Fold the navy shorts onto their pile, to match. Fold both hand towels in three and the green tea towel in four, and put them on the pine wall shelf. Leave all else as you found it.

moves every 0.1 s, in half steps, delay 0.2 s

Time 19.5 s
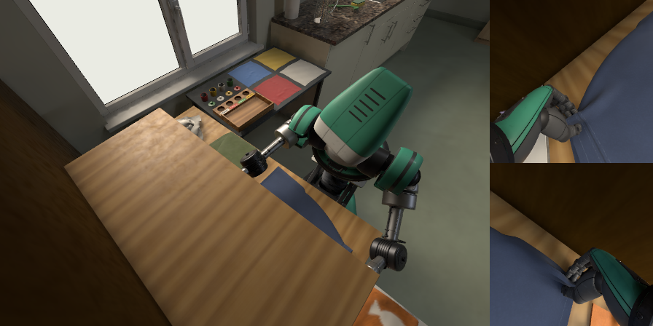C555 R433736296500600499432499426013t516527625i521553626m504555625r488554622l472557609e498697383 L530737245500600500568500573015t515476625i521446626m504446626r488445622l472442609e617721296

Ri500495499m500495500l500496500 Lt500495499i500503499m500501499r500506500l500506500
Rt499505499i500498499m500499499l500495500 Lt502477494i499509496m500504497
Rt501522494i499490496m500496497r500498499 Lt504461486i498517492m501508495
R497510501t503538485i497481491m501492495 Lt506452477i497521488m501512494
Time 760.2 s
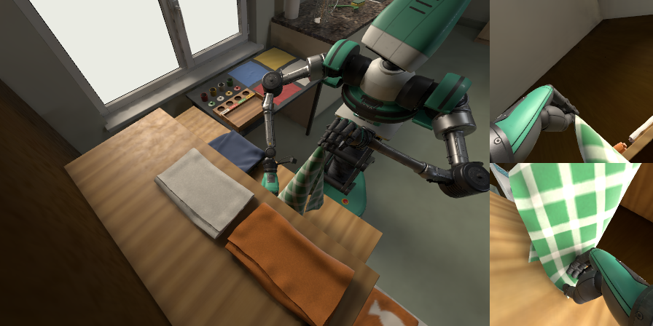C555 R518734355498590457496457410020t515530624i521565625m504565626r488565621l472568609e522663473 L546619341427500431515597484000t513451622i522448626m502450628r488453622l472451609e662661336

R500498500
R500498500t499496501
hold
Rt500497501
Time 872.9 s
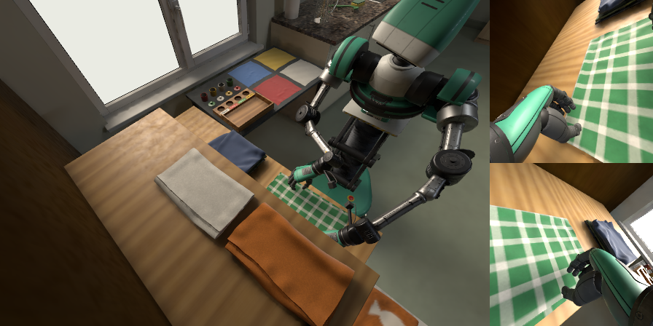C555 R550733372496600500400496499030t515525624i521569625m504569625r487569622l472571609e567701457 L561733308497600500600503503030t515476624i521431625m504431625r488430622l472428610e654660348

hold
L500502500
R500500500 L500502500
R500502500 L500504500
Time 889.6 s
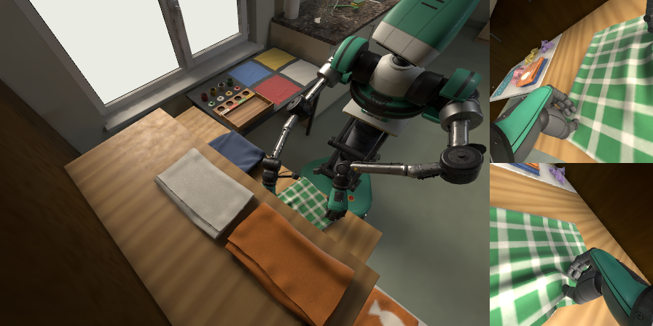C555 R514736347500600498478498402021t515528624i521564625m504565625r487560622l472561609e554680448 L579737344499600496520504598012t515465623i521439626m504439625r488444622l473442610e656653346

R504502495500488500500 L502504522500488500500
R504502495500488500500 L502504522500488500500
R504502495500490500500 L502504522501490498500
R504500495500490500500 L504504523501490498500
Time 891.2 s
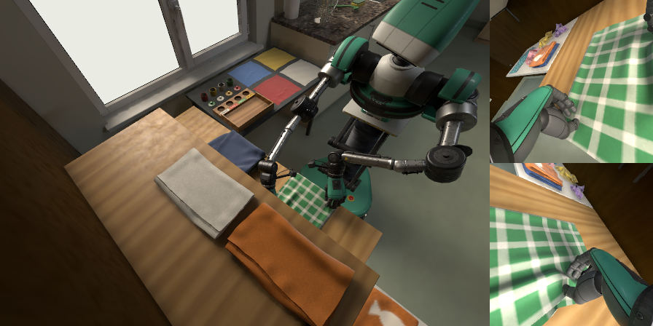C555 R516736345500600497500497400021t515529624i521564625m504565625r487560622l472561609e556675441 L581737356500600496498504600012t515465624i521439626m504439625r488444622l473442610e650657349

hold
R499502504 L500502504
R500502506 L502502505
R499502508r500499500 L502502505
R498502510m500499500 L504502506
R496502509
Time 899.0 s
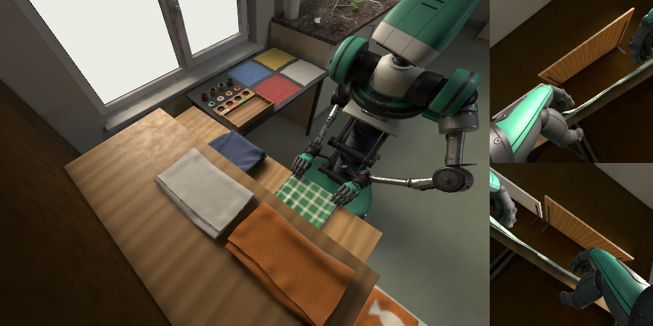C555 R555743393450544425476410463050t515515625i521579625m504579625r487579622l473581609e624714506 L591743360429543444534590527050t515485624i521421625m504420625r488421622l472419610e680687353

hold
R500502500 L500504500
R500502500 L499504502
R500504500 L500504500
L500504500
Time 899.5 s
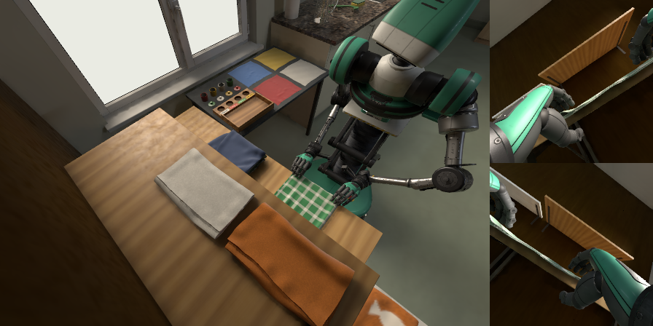C555 R555743393450544425476410463050t515515625i521579625m504579625r487579622l473581609e624714506 L591743360429543444534590527050t515485624i521421625m504420625r488421622l472419610e680688353

R500502500 L500504500
R500502500 L500504500
R500504500 L500504500
hold
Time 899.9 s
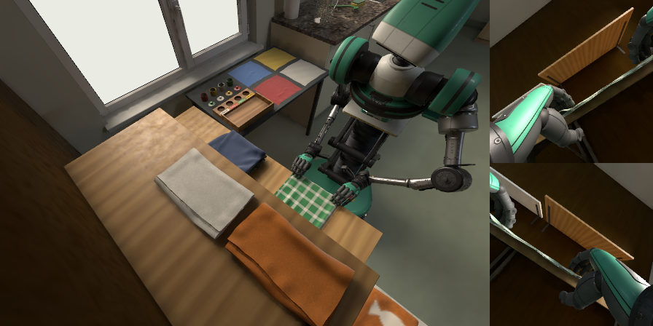C555 R555744393450543425476410464050t515515625i521579625m504579625r487579622l473581609e624714505 L591744360429543444534590527050t515485624i521421625m504420625r488421622l472419610e679688354

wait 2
L500500500
R499502502
L500502500
R500502500
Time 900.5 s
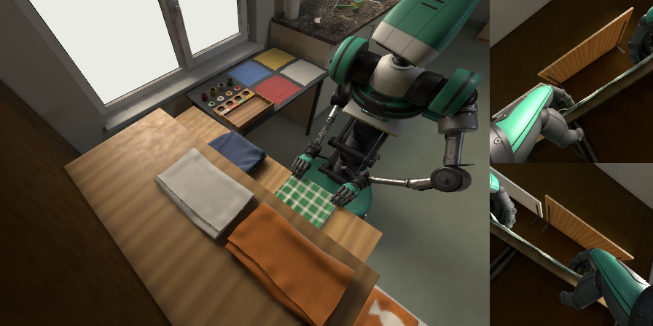C555 R555745393450544425476410463050t515515625i521579625m504579625r487579622l473581609e624714505 L591745360429543444534590527050t515485624i521421625m504420625r488421622l472419610e679689354

L500502500
L500502500
R500500500
hold
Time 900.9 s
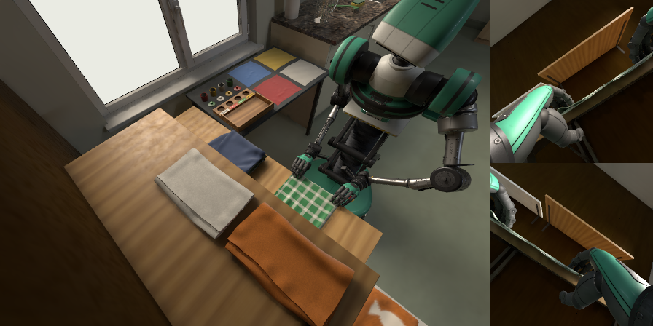C555 R555745393450543425476410463050t515515625i521579625m504579625r487579622l473581609e624714505 L591745360429543444534590527050t515485624i521421625m504420625r488421622l472419610e679689354

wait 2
R501498503t500507500i500495500m500495500r500495500l500496500 L502498501498500499500t500494500i500505500m500505500r500505500l500503500
R503496503497500501500 L501496503497500501500
R503496503497500503500i500495500r500495500l500496500 L501496503i500505500r500505500
R502496501t500505500i500495500m500495500r500495500l500496500 L503496503497502501500t500496500i500505500m500505500r500505500l500503500e509504504
R502496501499500502500t500504500i500495500m500495500r500495500l500496500 L503496503497502501500i500505500m500505500r500505500e516506504
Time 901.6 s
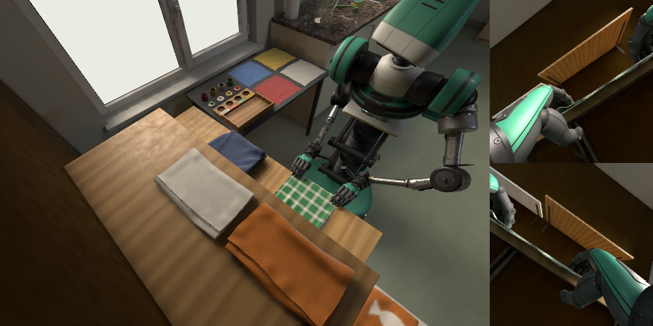C555 R555744393450542425477409464041t515520625i521575625m504576625r487575622l473578609e624714505 L591745360429542443533591526042t515481624i521424625m504424625r488425622l472421610e679689354

R503494503497498503500t500504500i500495500m500495500r500495500l500496500 L504494501497502503500t500497500i500506500m500505500r500505500l500503500e514506503
R503496503t500505500i500494500m500495500r500495500l500496500 L504496501t500497500i500506500m500505500r500505500l500503500e507504503
R501496503t500505500i500494500m500495500r500495500l500495500 L502494501497500501500i500506500m500506500r500505500l500503500e504502501
R501494503497500501500t500505500i500494500m500495500r500494500l500495500 L501494503497500501500t500497501i500507500m500506500r500505500l500504500
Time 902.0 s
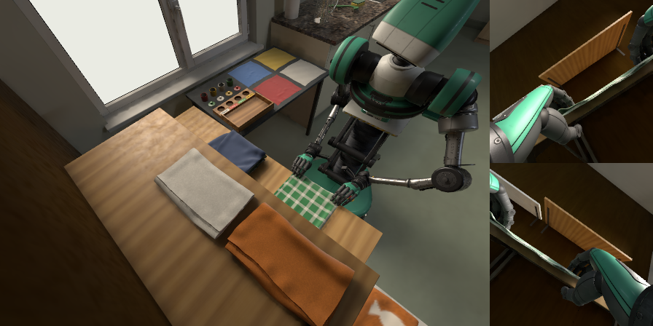C555 R556743394449540424479408466030t515525625i521570626m504570625r487569622l472573609e624714506 L591744361428540443532592524033t515477624i521429626m504428626r488431622l472425610e682690355

R503496503497500503500t499505500i500493500m500495500r500494500l500495500 L501496503497500503500t500497500i500507499m500506499r500505500l500504500
R503496503t499505500i500493500m500494500r500494500l500495500 L501496503497502503500t500496500i500508499m500506499r500505500l500504500
R502496501499498504500t500505500i500492500m500494500r500494500l500495500 L501496503t499495500i500508500m500506500r500505500l500505500
R501496503t500505500i500491499m500494500r500493499l500494500 L503496503497500501500i500506500m500505500r500506500l500505500
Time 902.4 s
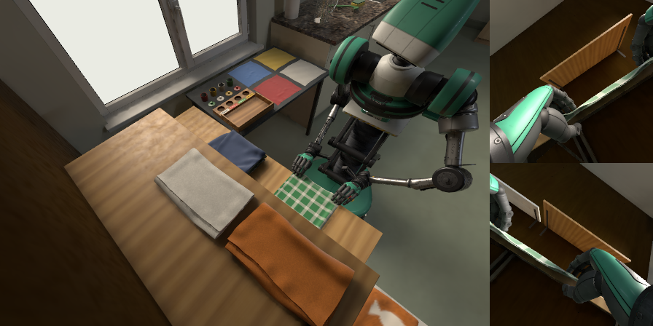C555 R556742394449538423480408467020t515531625i521565626m504566626r487564622l472567609e624714506 L592743361427538443531593522025t516474625i521434626m504434626r488436622l472429610e682690355

R501496503497498501500t500505500i500491499m500494500r500493499l500494500 L503496503497500501500t500496500i500508499m500506500r500506500l500506500
R501496503497500501500t500505500i500491499m500493499r500493499l500494500 L501496503497502501500t500495500i500510499m500507499r500506500l500506499
R502496501497500503500t500505499i500492499m500493499r500494500l500494500 L502496501497502501500t500495500m500507499r500507499l500506499
R502496501t500506499i500491498m500493499r501495500l500494500 L502496501497500501500t500495500i499509499m500507499r500507499l500506500
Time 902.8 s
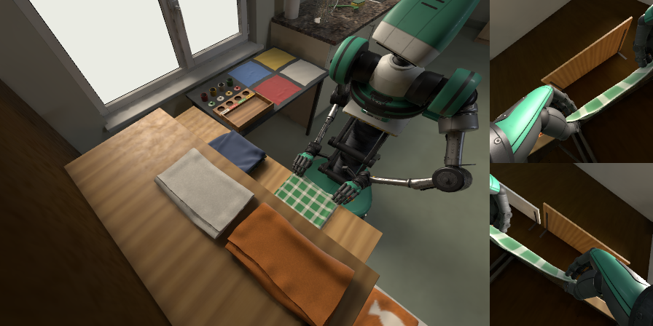C555 R557741395449536422482407469008t515536625i521558626m504559626r487557622l472560609e623714507 L592742362427536442530593520015t515469625i521439626m504439626r488442622l472435610e682690355

R502496501497498501500t500507499i499495498m500494499r501495500l500494500e491500507 L501498503497500501500t500495500i499504499m501506500r500507499
R502498501m500493499r500494500l500494500e491500507 Lt500495500m501506500r500506499l500505500
Rt500502499i499497499m500493499r500496500l501495500e494502504 L500500500t500494500i500501499m500507499r500505500l501506500
Rm500493499 Lt500494500m500508499l501506500
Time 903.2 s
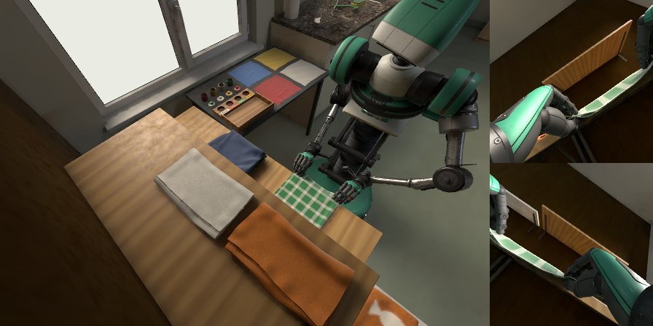C555 R557740395449534421484406470001t515539625i521555626m504554626r488550622l472553610e622714508 L592740362426534442529594518004t515464625i521445626m504445626r487448622l472442609e682690355

Rt501509497i500494498m501497498 Lt500492499m500503498l500505500
Rt502520493i499490496m501495496 Lt500491499l500505500
Rt503529488i499486494m501493495 L499504497t500492498i500502499m501506497
Rt503529487i499484493m501491495 Lt501487495i499508497m501509497r501505498
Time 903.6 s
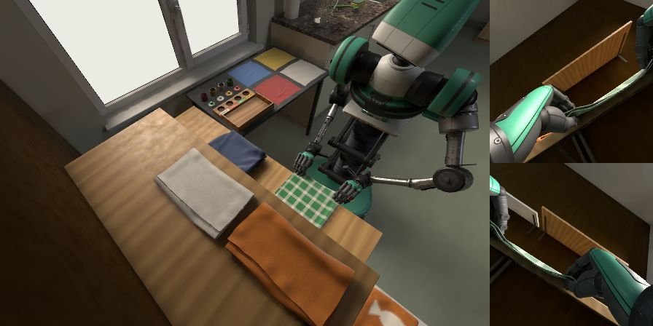C555 R557740395449534421484406471000t515538625i521554626m504552626r488548622l473549610e622714508 L592740362426534442529594518001t515461626i521444626m503446627r487450623l472449609e682690355

Lt503478490i499513495m501511496r501506497
Lt503472486i499516493m501513494
Li499515494
Rt503527488
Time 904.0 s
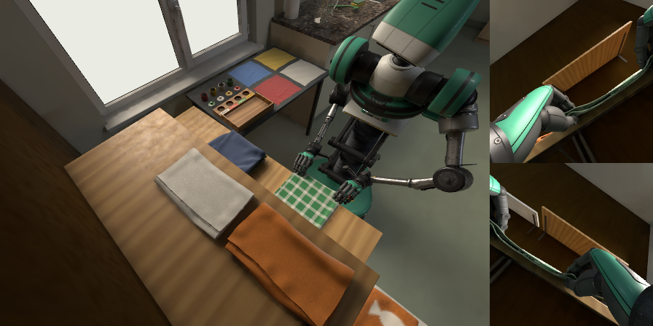C555 R557740395449534421484406470000t515541624i524554626m504553626r488548622l473549610e622714508 L592740362426534442529594518000t515460625i521446625m504447627r487451622l472452610e682690355

hold
R498498499 L499502497
R499492497 L499496497503500499500
R499484497503500499500 L499488497
R499476497505502498500 L499478497505500498500
R496468499506502496500 L499470497508502496500
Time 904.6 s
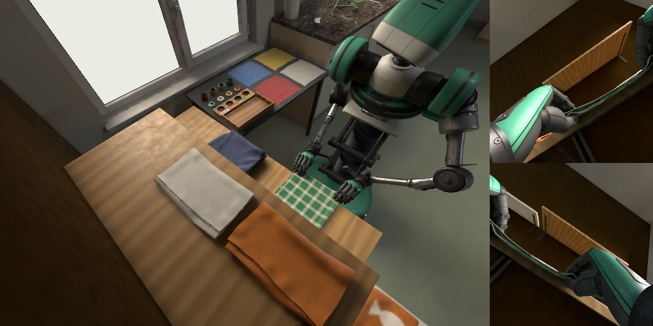C555 R557739395449534421484406470000t515541624i524554626m504553626r488547622l473549610e623714509 L592739362426534442529594518000t515460625i521446625m504448627r487453621l472452610e683689354

R497464497507500494500 L498464495508502495500
R496460494510500491500 L496462492510500491500e516466480
R495460492513500488500 L493460491513500488500e517462478
R491460490516500487500 L491460490516500487500
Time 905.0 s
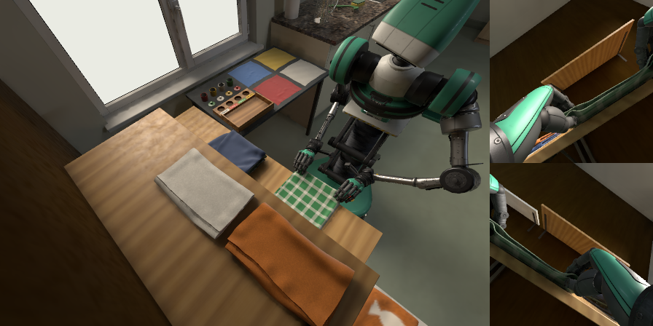C555 R556733394450540423480408466000t515541624i524554626m504553626r488547622l473549610e624712510 L592733361427539445532592522000t515460625i521446626m504448627r488456620l472452610e686684351

R491462490516500485500 L491462490516500485500
R489462489516500485500 L489462489516500485500
R490464488515500484500 L490464488516500485500
R490466488515500484500 L490468488516500485500
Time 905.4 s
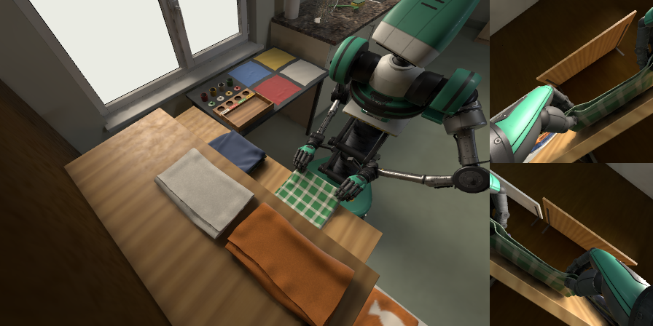C555 R555726392454553428471415456000t515541624i524554626m504553626r488547622l473549610e625712511 L590726360432553449541585532000t515460625i521446626m504448627r488456620l472452610e691677347

R489470489516500485500 L488470487516500485500
R489472489516500485500 L490472488516500485500
R489474489516500485500 L489472489516500485500e506466489
R490474488516500485500 L489474489516500485500e504466489
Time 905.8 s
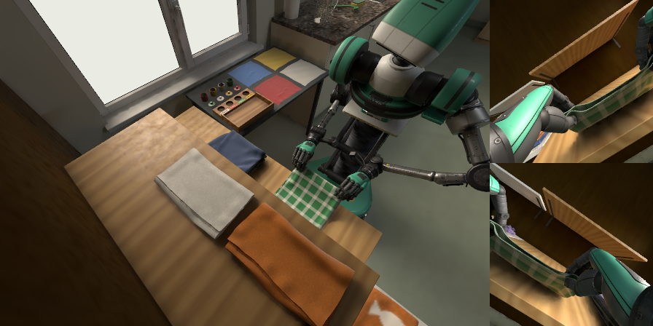C555 R553720390461565435462424447000t515541624i524554626m504553626r488547622l473549610e622714507 L588720357438565456550576542000t515459625i521445626m504448627r488456620l472452610e694670345

R490476488516500485500e465514474 L489476489516500485500e504468491
R490478488516500485500e449514477 L490478488516500485500e505470491
R489478489516500485500e438514477 L488476487516500485500
R489480489516500485500e434512475 L488480487516500485500
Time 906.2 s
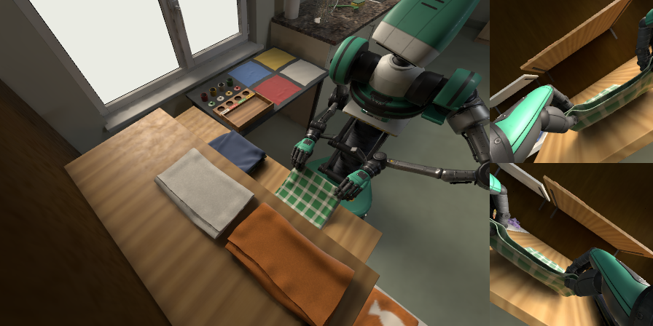C555 R550715388470577444454437438000t515541624i524554626m504553626r488547622l473549610e616717501 L586716355447577465558563551000t515459625i521445626m504448627r488456620l472452610e695664343

R488482487516500485500e429508473 L488482487516500485500t503473488
R488484487516500487500e434504471 L490484488514502486500
R489488489513500488500e443502470 L490486488513500488500
R493490491511500489500e455500477 L493490491511500489500
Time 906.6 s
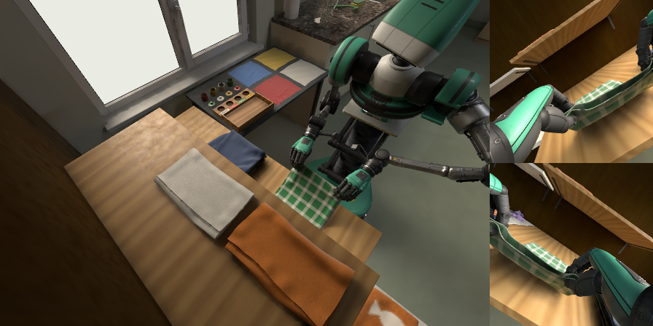C555 R549712386477585452449448432000t515541624i524554626m504553626r488547622l473549610e602718496 L584713353454585474564552557000t515459625i521445626m504448627r488456620l472452610e694658342

R496492494509500493500e461496485 L493490495509500493500
hold
R500498500 L500498500503500499500
hold
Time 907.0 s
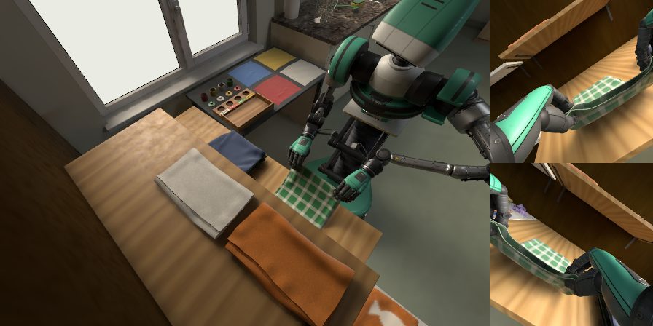C555 R547711384482590459446457428000t515541624i524554626m504553626r488547622l473549610e595718493 L583711352460589480567544560000t515459625i521445626m504448627r488456620l472452610e693656341

hold
R500500500501500498500
hold
hold
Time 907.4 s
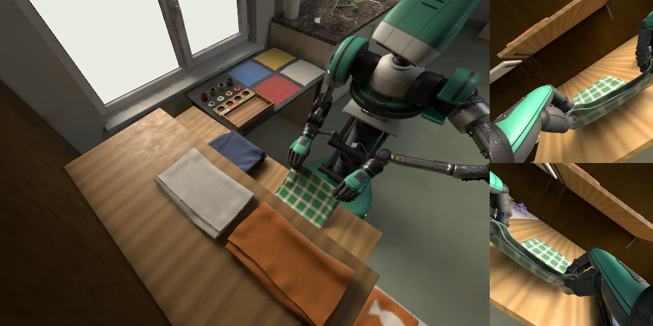C555 R547710384483590459445457428000t515541624i524554626m504553626r488547622l473549610e595718492 L583711352460590481567543560000t515459625i521445626m504448627r488456620l472452610e694656341

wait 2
B503500500
B508500500
B516500500
L497502497 B523500500
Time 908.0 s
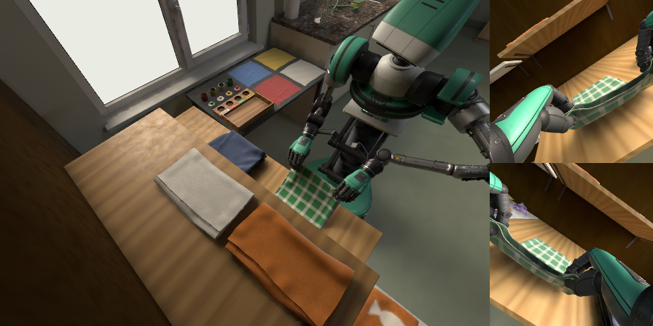C555 R547710384483590459445457428000t515541624i524554626m504553626r488547622l473549610e594718491 L582711351460589480567543560000t515459625i521445626m504448627r488456620l472452610e693656340

B530500500
B534501501
B539501501
B541501500
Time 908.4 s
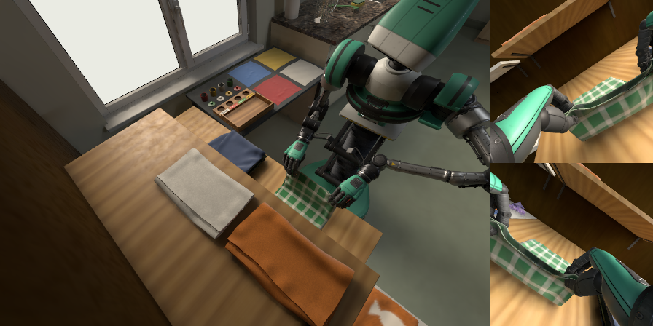C555 R539710375483590459445457428000t515541624i524554626m504553626r488547622l473549610e586718483 L574711342460590481567543560000t515459625i521445626m504448627r488456620l472452610e685656332

B542500500
B542500500
B540500501
B536501500
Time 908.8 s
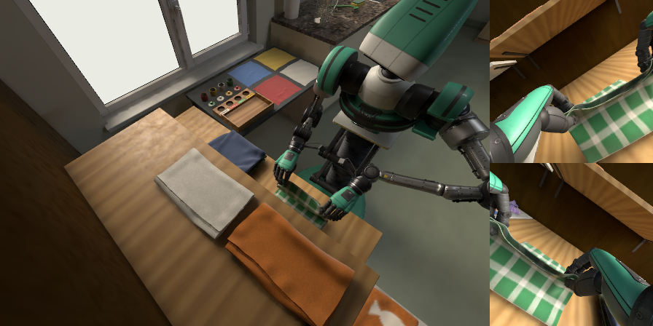C555 R528710362483590459445457428000t515541624i524554626m504553626r488547622l473549610e575718470 L563711330460590481567543561000t515459625i521445626m504448627r488456620l472452610e674656319

B531500500
B526500500
B519500501
B511501500
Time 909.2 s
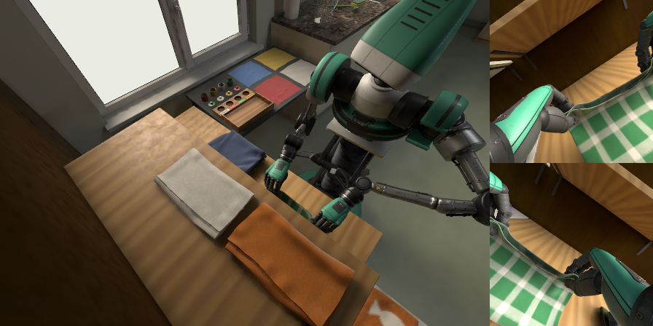C555 R519711352483590460445457428000t515541624i524554626m504553626r488547622l473549610e566718461 L554711320460590481567543561000t515459625i521445626m504448627r488456620l472452610e665656310

hold
hold
hold
hold
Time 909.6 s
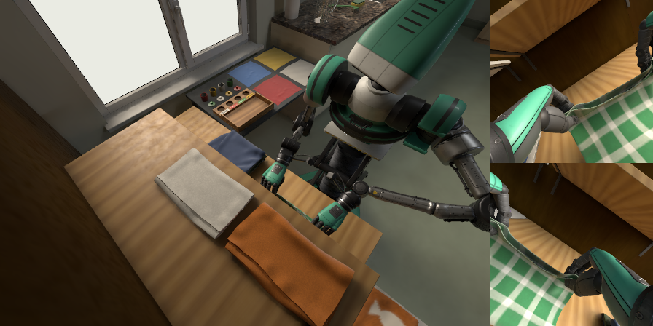C555 R517710350483590459445457428000t515541624i524554626m504553626r488547622l473549610e564718458 L553711318460590481567543561000t515459625i521445626m504448627r488456620l472452610e663656308

hold
hold
hold
hold
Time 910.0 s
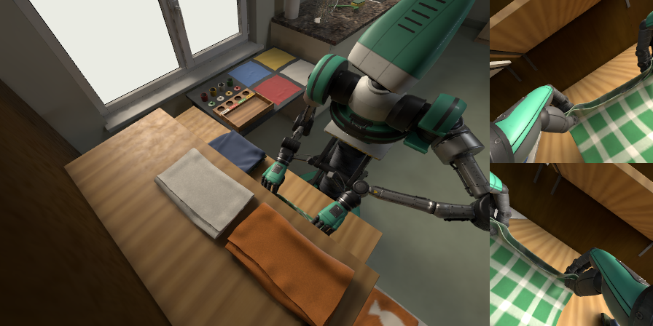C555 R517711350483590459445457428000t515541624i524554626m504553626r488547622l473549610e564718459 L552711318460590481567543561000t515459625i521445626m504448627r488456620l472452610e663656308

hold
R499502497503500497500e488498498 L498500499503500497500
R496502494506500496500e474496495 L495502496506500496500
R492504493507500492500e464494487 L492504493507500492500
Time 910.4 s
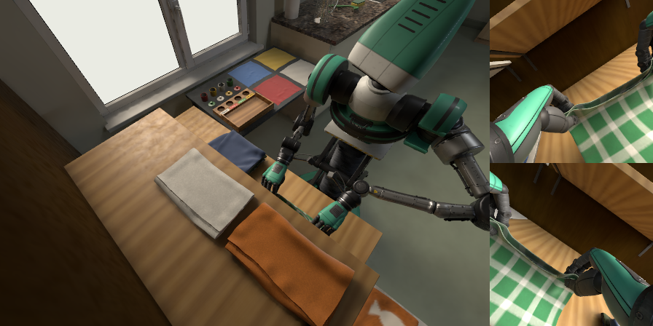C555 R517711350484590460445458428000t515541624i524554626m504553626r488547622l473549610e564718458 L553711318461590481567542561000t515459625i521445626m504448627r488456620l472452610e663656308

R490508492511500489500e460494481 L489506489511500489500
R488508487514500486500e449490477 L487506489514500486500
R486508486517500483500e442484472 L486508486517500483500
R486510486517500483500e451484467 L486510486517500483500
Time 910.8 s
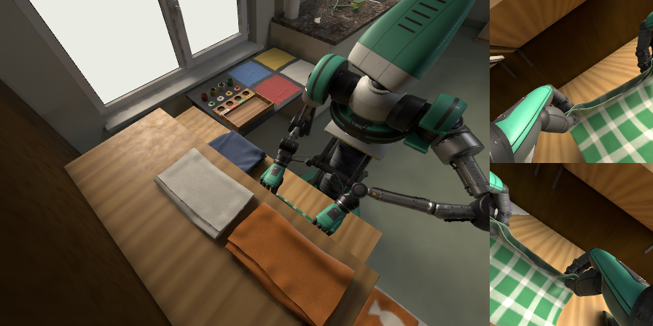C555 R515712348492594468442469425000t515542624i524554626m504553626r488547622l473549610e555717455 L551713316468594489570531564000t515459625i521445626m504448627r488456620l472452610e661654307

R486512486517500483500 L484510485517502483500
R486512486517500483500 L486510486517502483500
R486510486517500483500 L486508486517500483500
R486512486517500483500e466480466 L486510486517500483500
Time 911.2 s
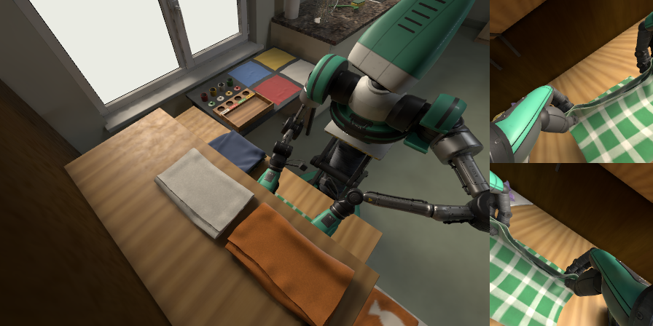C555 R513715346502598479439484422000t515542624i524554626m504553626r488547622l473549610e547714448 L548715314479598500573516566000t515459625i521445626m504448627r488456620l472452610e656651307

R487514484516500485500e456474471 L486510486519500484500
R486514486518500485500e460474470 L486512486519500484500
R486514486519500484500 L486514486516500485500
R486514486517500483500 L487514484516500485500
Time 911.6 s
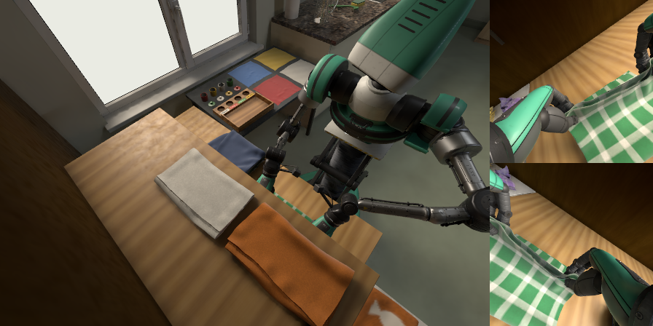C555 R511718344513599491438501421000t515542624i524554626m504553626r488547622l473549610e540709441 L546718311491599513574498567000t515459625i521445626m504448627r488456620l472452610e651649307

R489514485517500483500e474476467 L489516485517500483500
R488516487517500483500e466470472 L488516487517500483500
R485516488516500485500e470470472 L488516487517500483500
R488516487516500485500e480472467 L488516487516500485500
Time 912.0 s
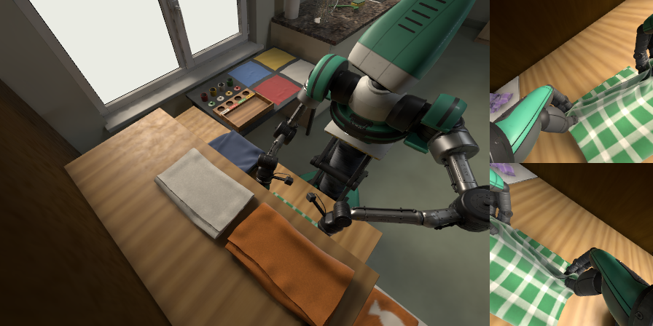C555 R509721341525597504440518422000t515542624i524554626m504553626r488547622l473549610e535704434 L544721309502597525573482566000t515459625i521445626m504448627r488456620l472452610e644649307

R490516486516500485500e480470467 L489516489516500485500
R492518488517500483500e473464471 L489518489517500483500
R490518488517500483500e470460472 L489518489517500483500
R489518489517500483500e473458471 L489518489516500485500
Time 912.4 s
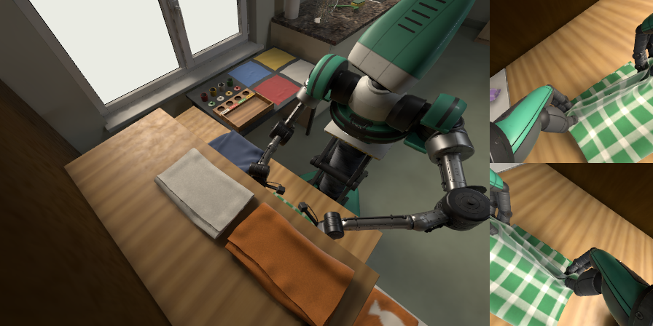C555 R507724339536592515443534426000t515542624i524554626m504553626r488547622l473549610e530698427 L542724307513592536570465563000t515459625i521445626m504448627r488456620l472452610e636651309

R489518489516500485500e478458468 L491518490516500485500
R491516490516500487500e484460468 L491516490516500487500
R493514491513500488500e490466469 L494516493513500488500
R496510494510500491500e495474474 L496512494510500491500
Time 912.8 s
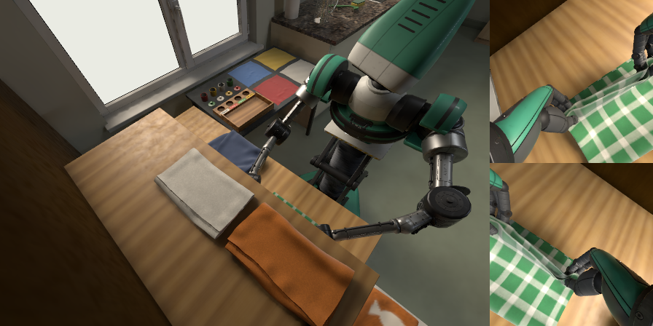C555 R505728338547584527448551431000t515542624i524554626m504553626r488547622l473549610e525689421 L540728305524584548565449557000t515459625i521445626m504448627r488456620l472452610e627655313

R497508497507500494500 L497506497507500494500
R499502497503500497500 L498502499503500497500
hold
hold
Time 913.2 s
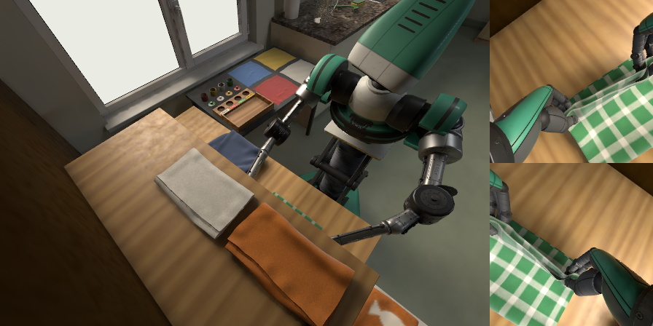C555 R504730337550581531450556434000t515542624i524554626m504553626r488547622l473549610e525685417 L540730304527581552563444555000t515459625i521445626m504448627r488456620l472452610e622657315

hold
R499500502 L500500500
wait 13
Rt503525489i496486494m500491496 Li499515494m501510495l500499500
Rt502514494i497493497m500498498r499506501l499505500 Lt502485493i500507496m500503496r499493501l499495500
Rt501495499i498506499m500510499r499514501l497516501 Lt501505499i500494499m500490499r499483502l498484501
Rt500482500i499516500m500513499r499524501l499522500 Lt500517500i501486499m499487499r498475502l500478500
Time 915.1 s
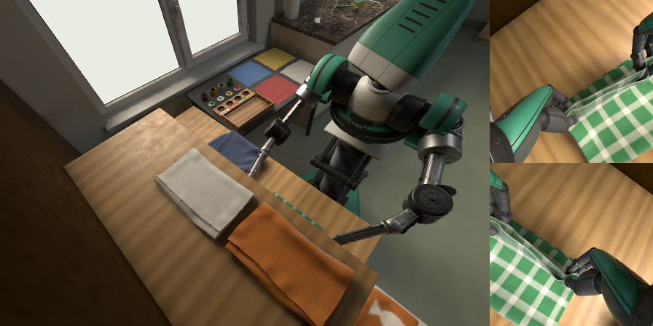C555 R504730337550581531450556434000t515542624i523554626m504553626r488547622l473549610e525685417 L539730305527581552563445555000t515459625i520445626m505447627r488455620l472451609e622657315

Rt500480500i499515499m500516499r500516499 Lt500520501i500486500m500485499r500481501
Rt500484501m500510500r501510499 Lr501489499
Rt500494500r501503499l501504499 Lt500506500i500496500l501496499
Ri499500500
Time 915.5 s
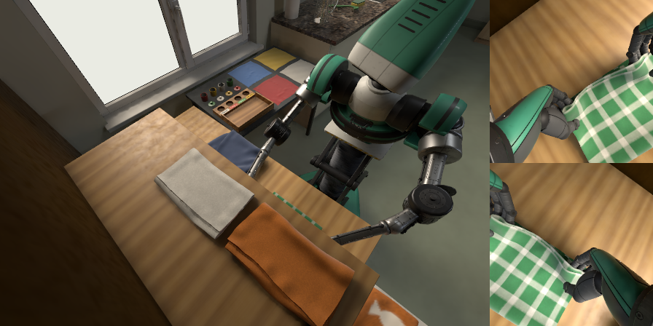C555 R504730337550581531450556434027t515526624i521569625m504567625r487568622l472570610e525685417 L539730305527581552563444555026t515474624i521431625m504433625r486432622l472430610e622657315

Ri500499500 Li500501500l500499500
hold
hold
hold
hold
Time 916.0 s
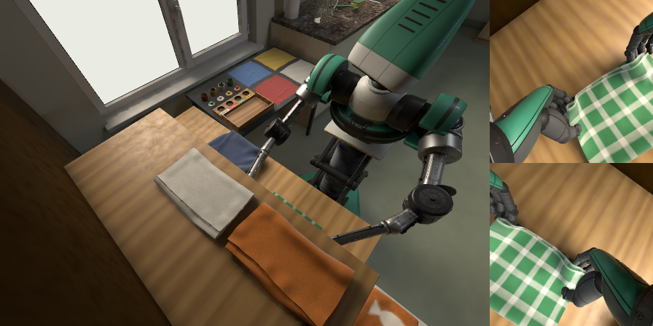C555 R504730337550581531450556434032t515523624i521570625m504570625r488570622l472573609e525685417 L539730304527581552563445555032t515477624i521430625m504430625r488430621l472427609e622657315

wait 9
R499500497 L499498497
R494500493497500501500 L494498493
R492498488497500503500 L491500490499498502500
R488498487497500503500 L488500487497498503500
R485498484496498505500 L485498484
R483498483494498504500 L484496481494500504500
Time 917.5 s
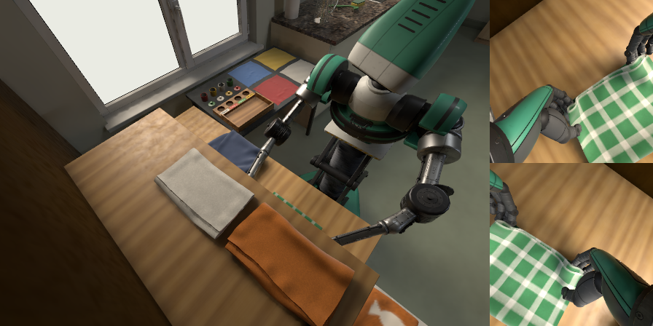C555 R503730335549582530449554433032t515523624i521570625m504570625r488570622l472573609e525684415 L538730303526582551563445556032t515477624i521431625m504430625r488430621l472427609e620657316

R482496478491500507500 L482496480493500508500
R482496478490502509500 L480494480490500509500
R482494478489500511500 L482494480490500509500
R481492482489500511500 L484492481488500510500
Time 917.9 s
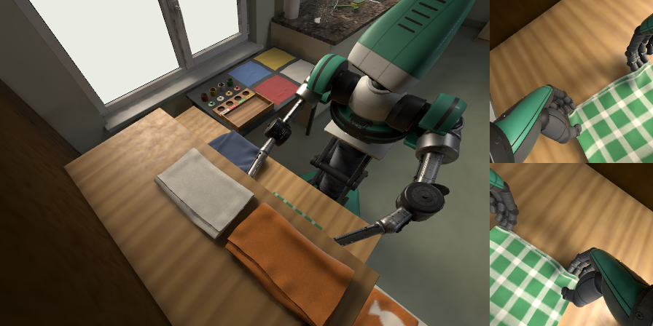C555 R498729330544586525447547430032t515523624i521570625m504570625r488570622l472573609e525681413 L533729298522586547565452558032t515477624i521431625m504430625r488430621l472427609e617657318

R484490485488500510500 L487490484488500510500
R489488489488500510500 L490486488488500510500
R493482491487500512500 L493482491487500512500e521482484
R494476493487500512500 L494476493486500514500
